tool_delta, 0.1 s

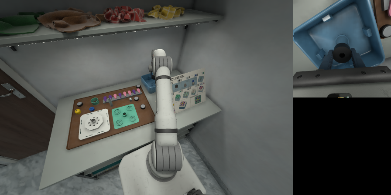R 74 596 822, 0 100 0, -100 0 -8, 44. Base. Camera 706, 0 74 67, 100 0 0

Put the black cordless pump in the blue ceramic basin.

R498500536500499500490 B500500500
